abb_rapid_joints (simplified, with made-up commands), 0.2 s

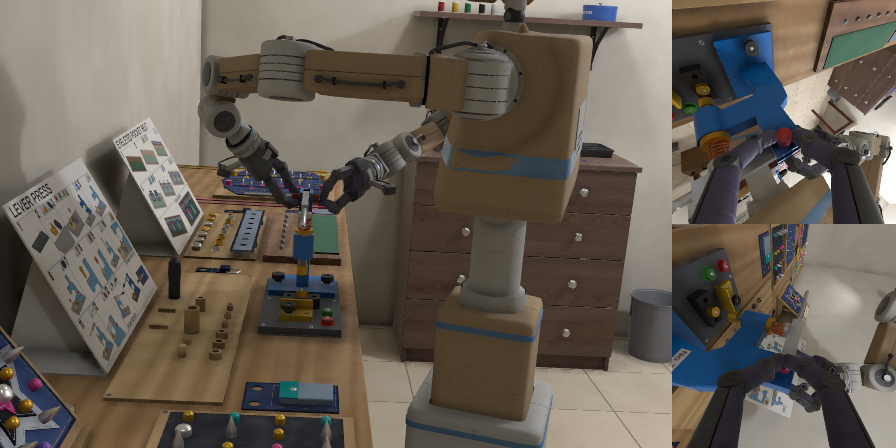R joints 49 38 -87 116 -2 -7 42, 344 39 206, 26 94 -21, -10 24 97, 0, tips 0 -6 145, 0 4 145. L joints 92 16 -101 60 -67 51 -115, 399 67 209, -40 -60 -69, 34 -80 50, 12, tips 0 15 146, 0 -14 146. Torso joints 599. Base. Camera -182 1578 562, 30 -92 -24, -95 -32 5
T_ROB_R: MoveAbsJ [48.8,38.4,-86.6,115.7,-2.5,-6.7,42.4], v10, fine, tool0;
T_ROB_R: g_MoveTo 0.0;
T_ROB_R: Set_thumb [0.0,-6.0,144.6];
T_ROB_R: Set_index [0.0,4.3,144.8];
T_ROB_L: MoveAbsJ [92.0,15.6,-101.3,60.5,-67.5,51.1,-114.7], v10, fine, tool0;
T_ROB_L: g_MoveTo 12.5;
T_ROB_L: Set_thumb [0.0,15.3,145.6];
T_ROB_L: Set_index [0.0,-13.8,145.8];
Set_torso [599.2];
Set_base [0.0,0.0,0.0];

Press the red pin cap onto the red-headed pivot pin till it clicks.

T_ROB_R: MoveAbsJ [48.6,38.3,-86.6,115.8,-2.3,-6.9,42.2], v10, fine, tool0;
T_ROB_R: Set_thumb [0.0,12.5,134.5];
T_ROB_R: Set_index [0.0,-22.1,128.6];
T_ROB_L: MoveAbsJ [92.1,15.2,-101.8,59.8,-67.5,51.8,-115.0], v20, fine, tool0;
T_ROB_L: g_MoveTo 0.2;
T_ROB_L: Set_thumb [0.0,4.7,141.5];
T_ROB_L: Set_index [0.0,0.7,139.8];
